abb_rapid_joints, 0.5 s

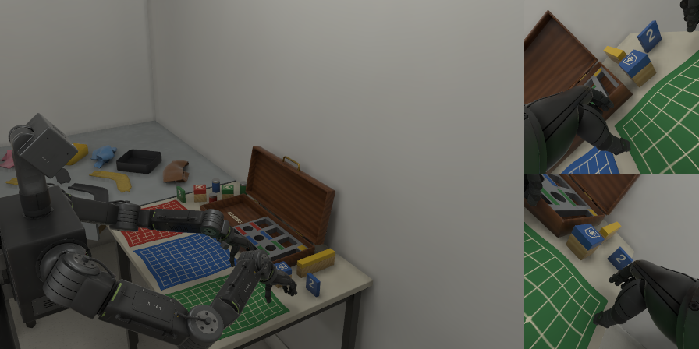R joints 53 29 -55 77 34 -63 36, 659 -165 57, 3 0 -100, 100 7 3, 60, tips 13 5 105, 17 77 108, 3 79 106, -10 79 102, -24 81 90. L joints 57 14 -61 70 27 -66 46, 659 50 57, 3 0 -100, -100 7 -3, 62, tips 13 -3 105, 18 -76 105, 3 -79 105, -10 -77 102, -23 -78 91. Torso joints 715. Base. Camera -66 -1170 1048, 50 76 -42, 84 -54 2
T_ROB_R: MoveAbsJ [53.4,28.9,-55.2,76.6,33.8,-62.6,36.4], vmax, fine, tool0;
T_ROB_R: g_MoveTo 60.2;
T_ROB_R: Set_thumb [12.8,5.1,105.2];
T_ROB_R: Set_index [17.4,76.8,107.6];
T_ROB_R: Set_middle [3.5,79.0,105.5];
T_ROB_R: Set_ring [-10.4,78.9,102.1];
T_ROB_R: Set_little [-23.7,80.7,89.5];
T_ROB_L: MoveAbsJ [57.3,14.5,-61.2,69.9,26.6,-66.2,46.1], vmax, fine, tool0;
T_ROB_L: g_MoveTo 61.6;
T_ROB_L: Set_thumb [12.8,-3.4,104.8];
T_ROB_L: Set_index [17.6,-76.1,105.4];
T_ROB_L: Set_middle [3.5,-79.0,105.2];
T_ROB_L: Set_ring [-10.3,-77.3,102.1];
T_ROB_L: Set_little [-23.5,-78.0,90.6];
Set_torso [715.0];
Set_base [0.0,0.0,0.0];

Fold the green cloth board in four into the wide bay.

T_ROB_R: MoveAbsJ [52.7,25.3,-55.7,70.6,31.0,-61.7,39.1], vmax, fine, tool0;
T_ROB_R: g_MoveTo 51.7;
T_ROB_R: Set_thumb [12.8,7.9,104.8];
T_ROB_R: Set_index [17.3,71.5,105.4];
T_ROB_R: Set_middle [3.5,70.4,105.5];
T_ROB_R: Set_ring [-10.3,70.0,102.1];
T_ROB_R: Set_little [-23.1,72.6,91.7];
T_ROB_L: MoveAbsJ [56.9,10.5,-61.3,61.7,25.0,-64.4,47.9], vmax, fine, tool0;
T_ROB_L: g_MoveTo 34.5;
T_ROB_L: Set_thumb [13.3,-16.2,103.8];
T_ROB_L: Set_index [17.5,-66.2,104.7];
T_ROB_L: Set_middle [3.5,-70.2,104.7];
T_ROB_L: Set_ring [-10.3,-70.2,102.1];
T_ROB_L: Set_little [-23.6,-71.4,92.1];
